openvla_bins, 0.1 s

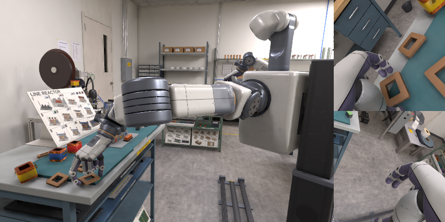R 400 -129 1325, -2 98 18, -66 -15 73, 66, tips 15 6 125, 24 87 126, 6 87 126, -9 40 66, -21 39 60. L -256 215 684, -3 98 18, 66 -12 74, 65, tips 15 -7 124, 23 -87 125, 6 -87 125, -9 -40 66, -21 -39 59. Base. Camera 1223, 2 -98 -18

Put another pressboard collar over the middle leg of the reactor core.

128 128 128 128 128 128 176 128 128 128 128 128 128 128 128 128 128 128 128 128 128 128 128 128 128 128 128 128 148 128 124 128 128 133 128 128 132 128 128 128 128 128 128 128 128 128 128
